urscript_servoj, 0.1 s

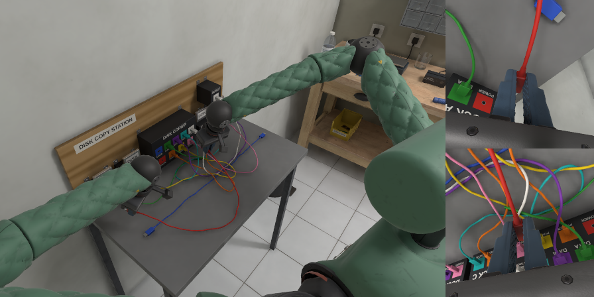R joints 110 25 -112 110 -98 68 -99, 754 36 125, 34 3 -94, -10 99 -1, 10. L joints 115 63 -124 128 -108 80 -71, 653 360 78, 24 23 -94, -69 72 0, 10. Torso joints 588. Camera -11 442 875, 64 -40 -65, -50 -86 3
servoj([1.9127, 0.4278, -1.9516, 1.9129, -1.7129, 1.1818, -1.7246]) # right
rq_move(233) # right
servoj([2.0048, 1.1023, -2.1606, 2.2264, -1.8851, 1.3990, -1.2328]) # left
rq_move(233) # left
set_torso([0.588])

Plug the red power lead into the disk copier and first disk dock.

servoj([1.8846, 0.3485, -1.9212, 1.8308, -1.7028, 1.1636, -1.8152]) # right
rq_move(255) # right
servoj([1.9996, 1.1161, -2.1603, 2.2001, -1.9069, 1.3496, -1.3795]) # left
rq_move(255) # left
